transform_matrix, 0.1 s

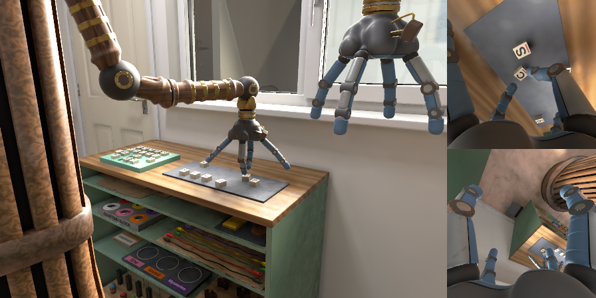R 416 -417 319, 0 0 -100, 0 100 0, 195, tips 0 -110 179, 109 0 179, 0 109 179, -109 0 179. L 604 66 58, 0 0 -100, -88 -47 0, 37, tips 0 29 179, 146 0 157, 0 -28 179, -146 0 157. Base. Camera -180 -648 419, 66 70 -26, 73 -69 -1
right matrix: -1.000 0.001 -0.002 0.416 0.001 1.000 0.001 -0.417 0.002 0.001 -1.000 0.319; gripper: 0.195; thumb: 0.000 -0.110 0.179; index: 0.109 0.000 0.179; middle: 0.000 0.109 0.179; ring: -0.109 0.000 0.179
left matrix: 0.474 -0.881 -0.001 0.604 -0.881 -0.474 -0.001 0.066 0.000 0.002 -1.000 0.058; gripper: 0.037; thumb: 0.000 0.029 0.179; index: 0.146 0.000 0.157; middle: 0.000 -0.028 0.179; ring: -0.146 0.000 0.157
base: 0.000 0.000 0.000

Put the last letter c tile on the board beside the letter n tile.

right matrix: -1.000 0.001 -0.003 0.416 0.001 1.000 0.001 -0.417 0.003 0.001 -1.000 0.319
left matrix: 0.475 -0.880 -0.001 0.604 -0.880 -0.475 -0.001 0.065 0.000 0.001 -1.000 0.039
